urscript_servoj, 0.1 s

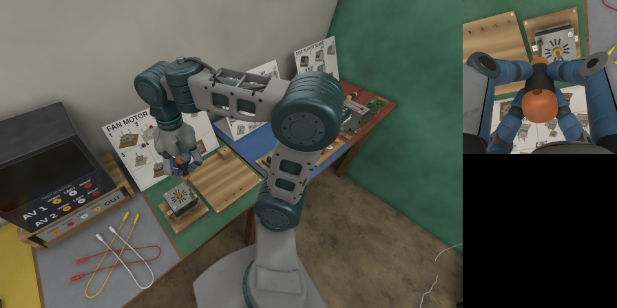R joints 27 -72 -7 107 1 79 -5, 416 130 1089, 0 0 -100, 65 76 0, 28, tips 0 -24 157, 24 0 157, 0 23 157, -23 0 157. Torso joints 593. Base. Camera 13 134 1563, 62 -24 -75, -37 -93 0
servoj([0.4750, -1.2572, -0.1150, 1.8757, 0.0109, 1.3841, -0.0959])
rq_move(211)
set_thumb([0.000, -0.024, 0.157])
set_index([0.024, 0.000, 0.157])
set_middle([0.000, 0.023, 0.157])
set_ring([-0.023, 0.000, 0.157])
set_torso([0.593])
set_base([0.000, 0.000, 0.0000])

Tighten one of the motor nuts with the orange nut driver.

servoj([0.4365, -1.2078, -0.1360, 1.8973, 0.0021, 1.3844, 0.3906])
rq_move(235)
set_thumb([0.000, -0.014, 0.153])
set_index([0.008, 0.000, 0.150])
set_middle([0.001, 0.006, 0.149])
set_ring([-0.008, 0.000, 0.150])
